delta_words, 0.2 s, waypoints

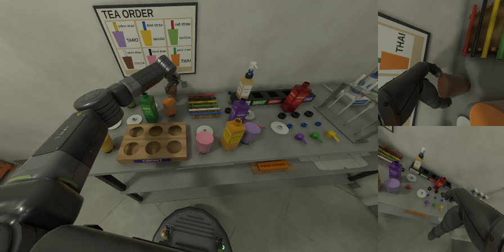R 484 166 188, 0 100 0, 17 0 98, 96, tips 15 -12 123, 21 106 124, 4 106 125, -13 107 122, -28 104 102. L -114 426 664, -39 89 23, -51 0 -86, 70, tips 16 -5 124, 24 -90 126, 6 -90 125, -10 -40 62, -20 -39 55. Base. Head 10 45. Camera 531, -1 76 65, 100 2 0

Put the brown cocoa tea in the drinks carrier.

R right 0 tipaway 0 L left 2 up 41 near 6 cw 2 close 15t500484500i499509501m500509500r500500497l500500498 B500500500 E500500
